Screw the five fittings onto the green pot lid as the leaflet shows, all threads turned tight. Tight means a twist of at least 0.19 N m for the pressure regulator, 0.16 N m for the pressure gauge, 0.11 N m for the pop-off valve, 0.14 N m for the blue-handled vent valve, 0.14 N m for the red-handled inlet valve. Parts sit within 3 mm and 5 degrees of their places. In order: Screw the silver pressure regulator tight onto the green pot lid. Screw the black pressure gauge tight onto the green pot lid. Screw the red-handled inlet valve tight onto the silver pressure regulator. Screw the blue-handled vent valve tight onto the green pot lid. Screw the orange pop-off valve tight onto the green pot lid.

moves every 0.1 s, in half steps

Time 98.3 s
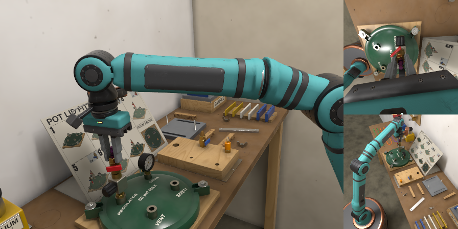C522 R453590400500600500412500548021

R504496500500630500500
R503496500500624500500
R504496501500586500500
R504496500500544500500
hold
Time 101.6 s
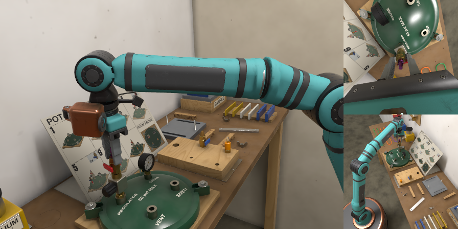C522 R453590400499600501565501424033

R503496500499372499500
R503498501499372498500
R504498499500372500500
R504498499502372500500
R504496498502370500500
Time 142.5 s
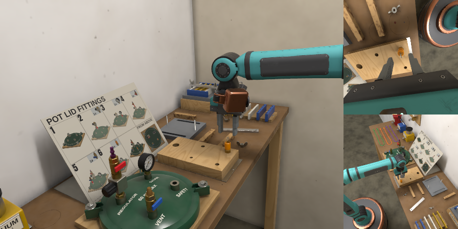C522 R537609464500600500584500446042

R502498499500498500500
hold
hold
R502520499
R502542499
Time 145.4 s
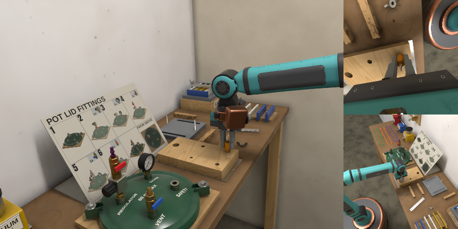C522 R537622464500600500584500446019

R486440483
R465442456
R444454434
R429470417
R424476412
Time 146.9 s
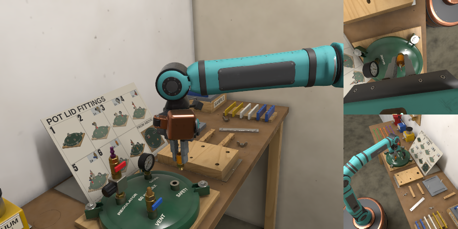C522 R494604415500600501584500446019

R470524465
R489522484
R499514496
hold
hold
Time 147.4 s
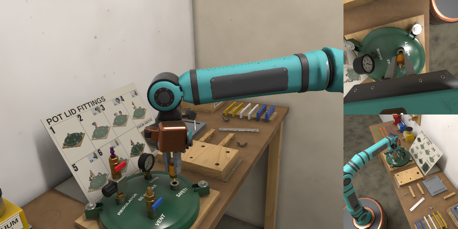C522 R490609411500600500584500446019

hold
hold
R503502501
R503506501
R503510501
R504510500
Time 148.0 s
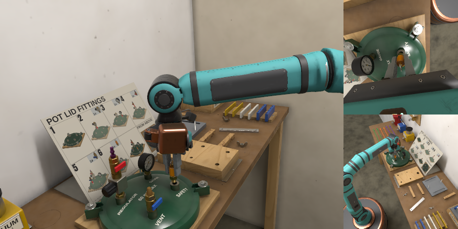C522 R490610411500600500584500446019

R503508498
R503508498
R502508499
R503510501
R502512499
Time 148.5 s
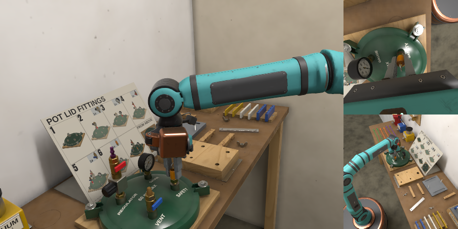C522 R490613411500600500584500446019

R502510499
R502496499
hold
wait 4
R501496497501544502500
R499496498501588502500
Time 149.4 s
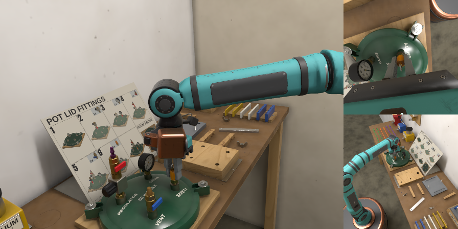C522 R490613411500600500576500436019

R499498498500620500500
R500498500501626501500
R500498500502628501500
R500498500502628501500
R500498500502628500500
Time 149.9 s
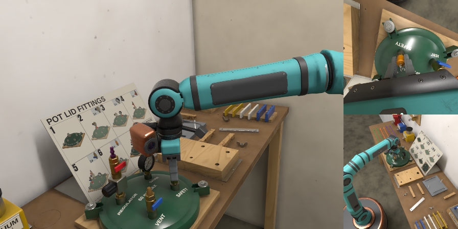C522 R490613411500600500500500400019

R500498500500628500500
R500498500500628500500
R500498500502628499500
R500498500502628499500
R500498500500628500500
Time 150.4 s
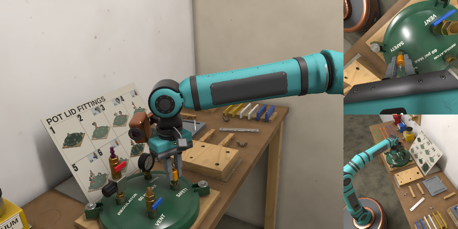C522 R490613410500600500417500444019

R500498500500628500500
R500498500500628500500
R502498500500628500500
R502498502500628500500
R502498502500628500500
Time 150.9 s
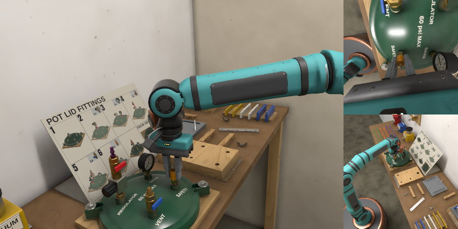C522 R490613410500600500411500546019

R503498501500630500500
R503498501500630500500
R503498500500622500500
R502498501500584500500
hold
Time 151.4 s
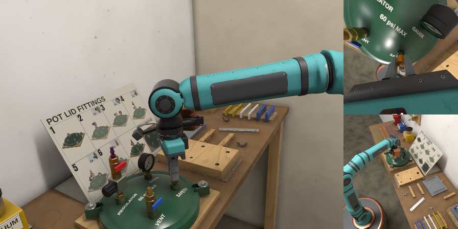C522 R490613411500600500476500597019

R502498500500512500500
hold
hold
R504498501500494500511
R504498499500482500500
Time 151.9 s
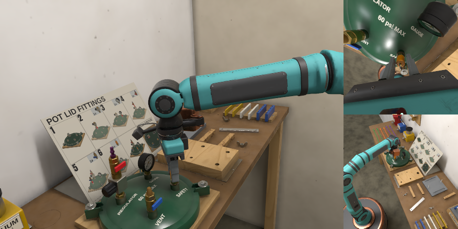C522 R490614411500600500477500597030

R504498499500444500500
R504496499500406500500
R503496499500382500500
R503496499500374500500
R503498500500372500500
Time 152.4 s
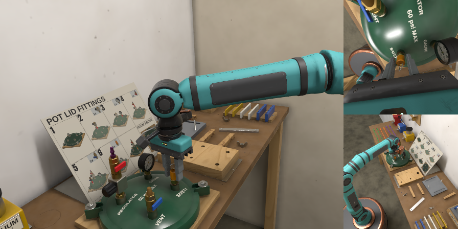C522 R490613411501600500416501555030

R503498500500370500500
R502498499501370502500
R504496499501370502500
R504496500500370502500
R504496501500370500500
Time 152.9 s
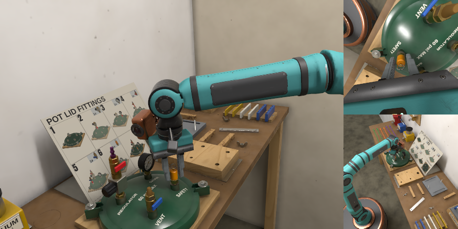C522 R490613410500600500405501468030

R502498501500372500500
R503498499500372500500
R503498500499372501500
R502496499498370501500
R502496499500370500500
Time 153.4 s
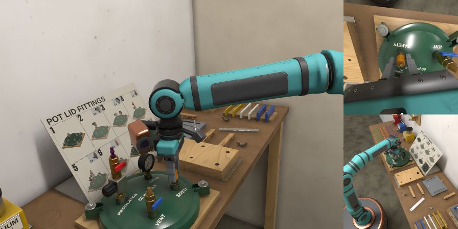C522 R490613411500600500485500401030

R502496500500370500500
R504498500500372498500
R504498501500372500500
R503498499500370500500
R503496499500370500500
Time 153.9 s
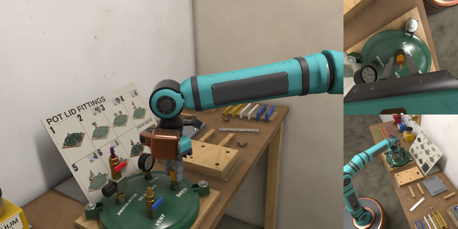C522 R490614411499600501568501427030

R501496499499370499500
R502498499499372498500
R502498499500372500500
R504498499500372500500
R504496500502370500500
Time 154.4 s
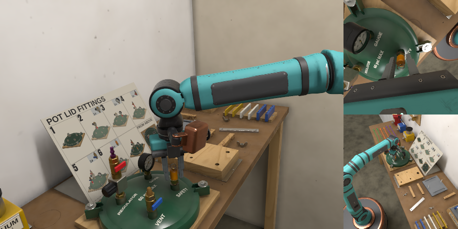C522 R490613411499600499596501528030

R502498498502370500500
R503498499500370500500
R503498499500378500500
R503496500501416499500
R502496499502458499500
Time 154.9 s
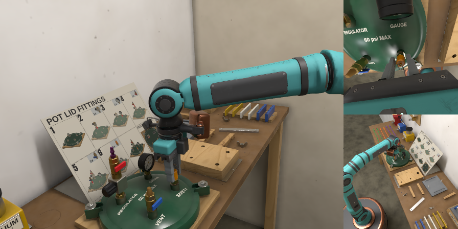C522 R490613411500600499542500591030

hold
R502498499500498500470
hold
hold
hold
R504498499501508502500
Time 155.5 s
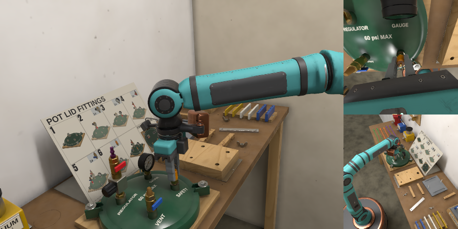C522 R490614411500600500540500592019

R504498499501546502500
R504498498500588500500
R504498498500618500500
R503498500501628502500
R503498500501630501500
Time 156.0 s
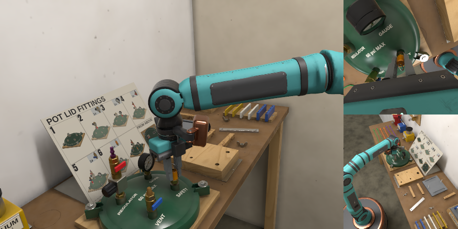C522 R490614411500600500586500551019

R503498499500630500500
R503498499500630500500
R502498498500630500500
R502498498500632500500
R502498499500632500500
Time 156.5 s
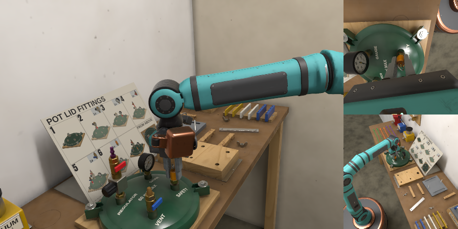C522 R490614411500600500589500454019

R502498499500630500500
R502498499500630500500
R503498500500630500500
R503498499500630500500
R503498499500630500500
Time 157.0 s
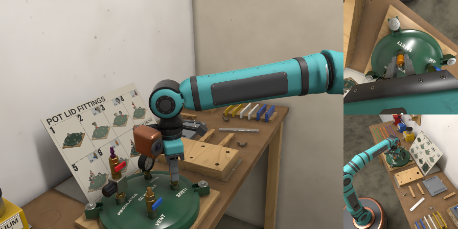C522 R490614411500600500519500402019

R502498498500632500500
R502498500500632500500
R502498499500630500500
R502498499500630500500
R503498500500630500500
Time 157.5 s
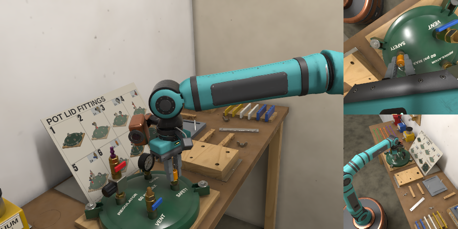C522 R490614411500600500427500432019

R503498500500630500500
R503498499500630500500
R502498499500630500500
R502498500500632500500
R502498500500632500500
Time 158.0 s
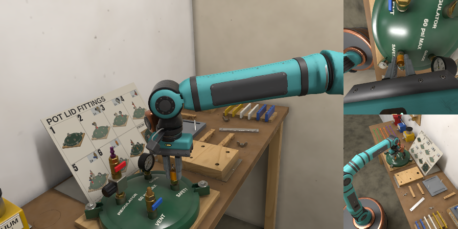C522 R490614410500600500407500535019

R502498499500630500500
R503498501500630500500
R503498500499622501500
R503498500500586500500
R503498499500544500500
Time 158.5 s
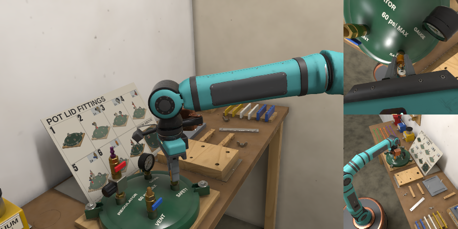C522 R490614411500600500473500596019

hold
hold
hold
R504498499500494502511
R504498499500482502500
